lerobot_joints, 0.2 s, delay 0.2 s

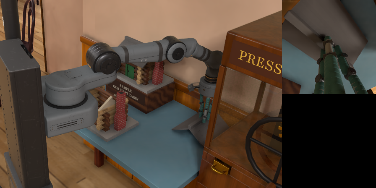R joints -9 14 82 36 -21 74 -42, 723 -22 74, -1 0 -100, 28 -96 0, 26. Torso joints 863. Base. Camera -308 -1050 997, 47 73 -50, 86 -51 7
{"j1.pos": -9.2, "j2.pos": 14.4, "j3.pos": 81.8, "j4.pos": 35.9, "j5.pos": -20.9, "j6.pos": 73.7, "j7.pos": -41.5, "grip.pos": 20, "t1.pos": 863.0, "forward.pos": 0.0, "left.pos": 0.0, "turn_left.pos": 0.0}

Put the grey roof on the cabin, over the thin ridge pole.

{"j1.pos": -13.1, "j2.pos": 19.3, "j3.pos": 75.7, "j4.pos": 44.5, "j5.pos": -19.8, "j6.pos": 70.5, "j7.pos": -42.9, "grip.pos": 9, "t1.pos": 863.2, "forward.pos": -0.1, "left.pos": 0.2, "turn_left.pos": 0.0}
